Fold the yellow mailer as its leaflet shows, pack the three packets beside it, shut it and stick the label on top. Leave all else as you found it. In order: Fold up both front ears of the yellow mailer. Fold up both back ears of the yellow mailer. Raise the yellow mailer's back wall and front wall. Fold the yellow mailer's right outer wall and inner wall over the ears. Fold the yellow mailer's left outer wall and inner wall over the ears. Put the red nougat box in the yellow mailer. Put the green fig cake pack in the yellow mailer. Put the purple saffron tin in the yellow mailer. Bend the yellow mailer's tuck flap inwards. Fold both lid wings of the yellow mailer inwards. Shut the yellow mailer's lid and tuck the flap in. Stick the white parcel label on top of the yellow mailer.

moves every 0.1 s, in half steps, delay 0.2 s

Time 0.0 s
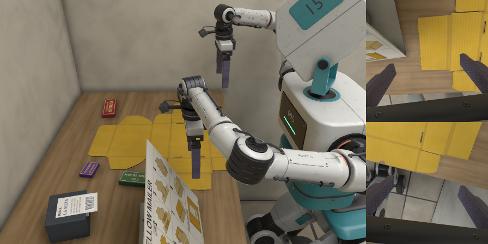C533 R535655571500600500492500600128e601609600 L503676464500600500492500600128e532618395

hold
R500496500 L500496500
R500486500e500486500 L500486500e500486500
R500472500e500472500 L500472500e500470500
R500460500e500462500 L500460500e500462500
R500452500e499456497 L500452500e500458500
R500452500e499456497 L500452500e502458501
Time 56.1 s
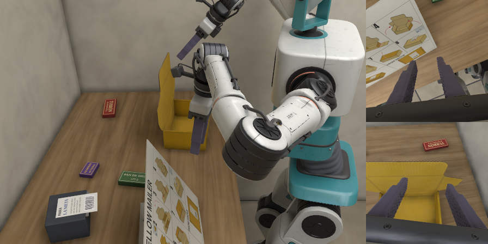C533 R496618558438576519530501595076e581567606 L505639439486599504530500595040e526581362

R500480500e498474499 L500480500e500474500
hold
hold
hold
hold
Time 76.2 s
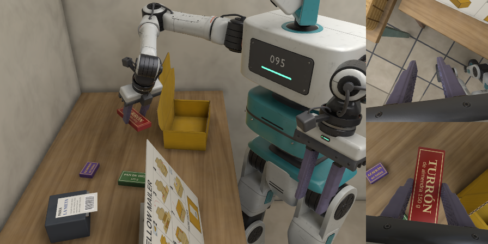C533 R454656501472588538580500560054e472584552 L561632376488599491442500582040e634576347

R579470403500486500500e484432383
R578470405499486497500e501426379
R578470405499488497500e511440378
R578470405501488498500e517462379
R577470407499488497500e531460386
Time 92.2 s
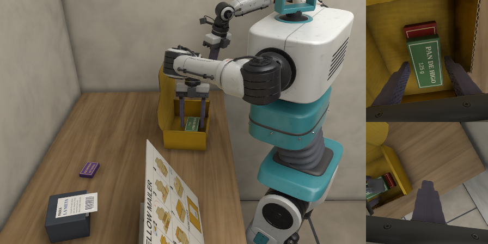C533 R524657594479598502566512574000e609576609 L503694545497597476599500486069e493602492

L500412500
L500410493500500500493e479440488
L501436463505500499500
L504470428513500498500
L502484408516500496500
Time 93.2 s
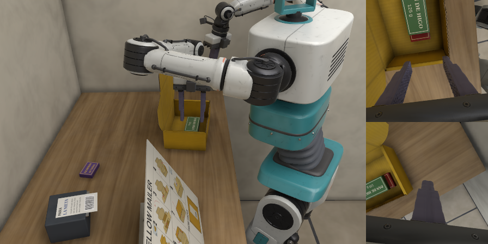C533 R524657594479598502566512574000e610577609 L502670516499600496599501485062e470583460

L425500415518500497500
L408504435516502496500
L394510450514500497500
L386516464510500499500e523510423
L383518476507500500500e514504462
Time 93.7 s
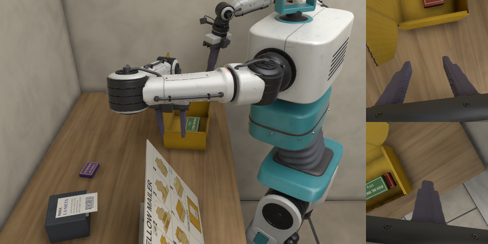C533 R524657594479598502566512574000e609576609 L483669493503599515599500484062e467585414

L382518487507500500500
L381520491
L381522496504500500500
L382520499
L381522496
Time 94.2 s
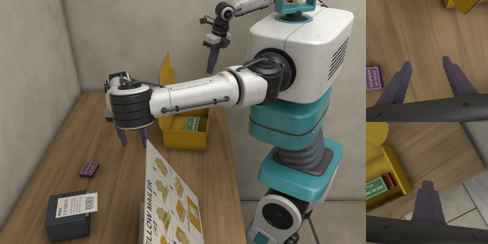C533 R524657594479598502566512574000e609576609 L450674488504597522599499484062e471588404

L385522496501500503500
L390520497e483520562
Re500500500 L403518495501502503500e488518563
L420512494e494518557
L449510495
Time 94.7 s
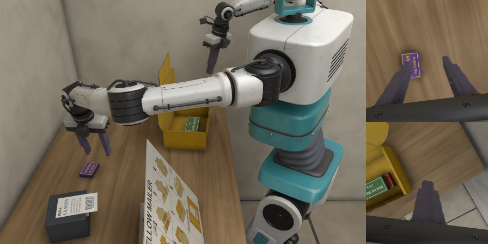C533 R524657594479598502566512574000e609577609 L419680486505597523599499484062e467593417

L479506499
hold
L499498502
hold
hold
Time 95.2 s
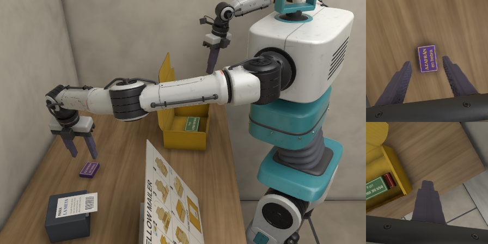C533 R524657594479598502566512574000e609576609 L410682485504597524599500483062e465597426

L502528504500502500500
L503554507
L502564508500502500500
L501560505500502500500
L501548505
L501534505
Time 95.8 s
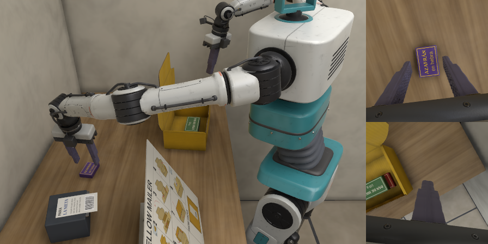C533 R524657594479598502566512574000e609576609 L410691486504597523598500482062e466602430

L501518503
L500506500
hold
L498500499500500500497
hold
hold
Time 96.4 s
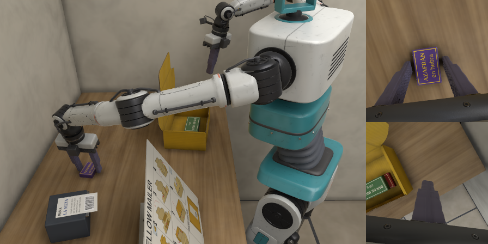C533 R524657594479598502566512574000e609576609 L410699487505597523598500482062e467607434

hold
L502500501500500500497
hold
L498498499500500500497
L498498499
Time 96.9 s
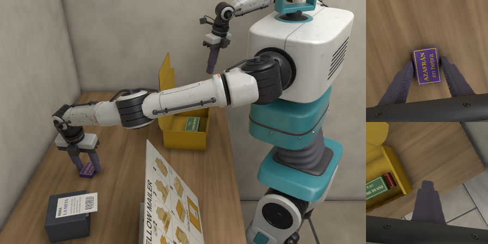C533 R524657594479598502566512574000e609576609 L410699487505597524598500481056e467607434

L500500500500500500497
hold
L500500500500500500497
hold
L500500500500500500497
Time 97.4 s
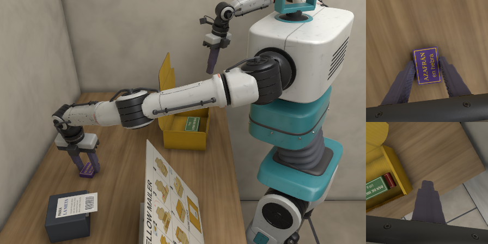C533 R524657594479598502566512574000e609576609 L410699487505597523598500481050e467607434

hold
L500496500500500500497
L500472500
L500446500e494460475
L500434500
L501436498
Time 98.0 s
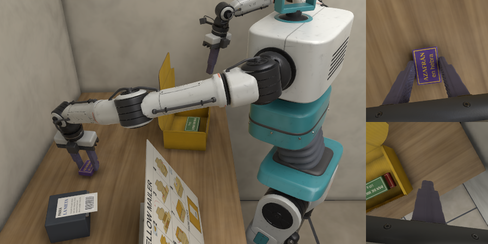C533 R524657594479598502566512574000e609576609 L410695487505597524598500482047e466606433

L500460500
L500486500
hold
hold
L525464501
L552428503
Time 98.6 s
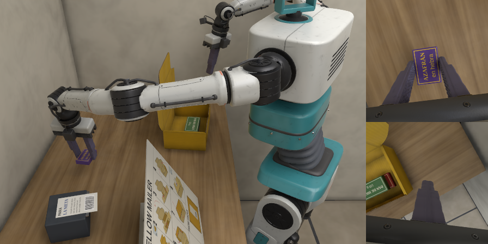C533 R524657594479598502566512574000e609576609 L410684487505597523598500481047e465598428

L568406504500498500500
L580402504e514446434
L586402505e517450440
L590406505501498498500e517458452
L596414507e519468458
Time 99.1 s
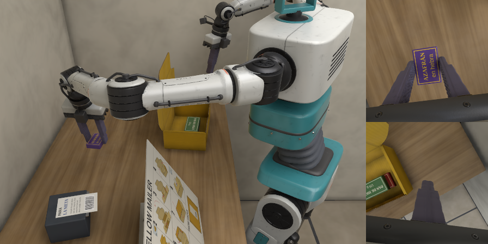C533 R524657594479598502566512574000e609576609 L424665488504597524598500483047e467587413

L602418510e516468470
L609426512499500497500
L615438515
L620452518499498497500
L623468525
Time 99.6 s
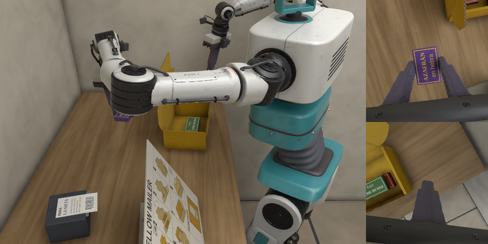C533 R524657594479598502566512574000e609576609 L454640491503597524599501484047e473577402

L625488533
L621506543e488474551
L612530554e483474574
L602550564e481484598
L584564574e482498615
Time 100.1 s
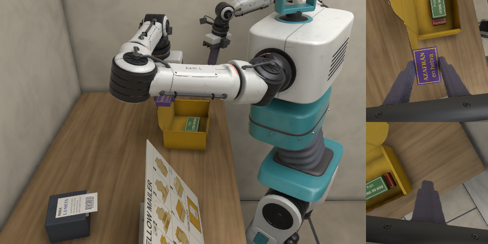C533 R524657594479598502566512574000e609576609 L487636500503597524599501485047e470570413

L564574583501500498500e487510623
L545582592
L530584597
L511582602501498498500
L496582603
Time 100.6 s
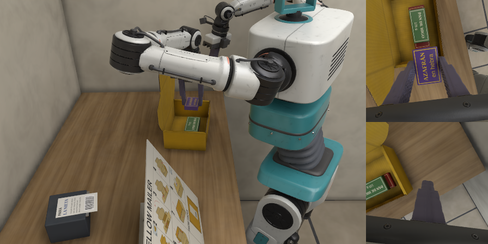C533 R524657594479598503566512574000e609576609 L505656522503597523599500485047e467574446

L490584590e520550582
L488586570
L490580540
L496570514
L498550503
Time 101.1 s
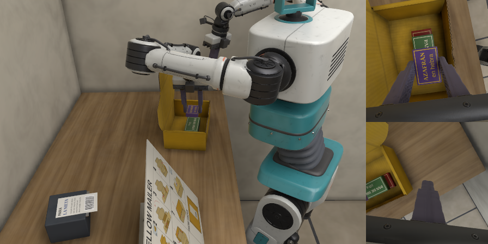C533 R524657594479598503566512574000e609576609 L504678545504597523599499486047e472589465

L499532502
L500518500
L500508500502500501515
hold
L500502500
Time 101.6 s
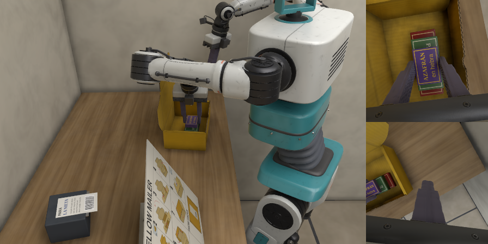C533 R524657594479598502566512574000e609576609 L503688546504597524599500486047e472594467

hold
hold
hold
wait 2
R476480478503488499500 L500476500
R450460456504478500500 L500452500
